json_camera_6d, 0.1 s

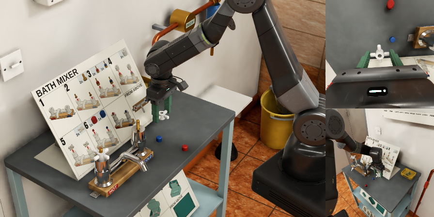R -3 19 1714, 0 83 56, -57 46 -68, 57. Base. Camera 1046, 0 -83 -56
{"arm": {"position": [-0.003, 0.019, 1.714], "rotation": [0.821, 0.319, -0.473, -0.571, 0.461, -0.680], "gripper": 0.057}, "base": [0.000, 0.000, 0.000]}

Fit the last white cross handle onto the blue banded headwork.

{"arm": {"position": [-0.018, 0.001, 1.667], "rotation": [0.822, 0.318, -0.473, -0.570, 0.460, -0.681], "gripper": 0.047}, "base": [0.000, 0.000, 0.000]}
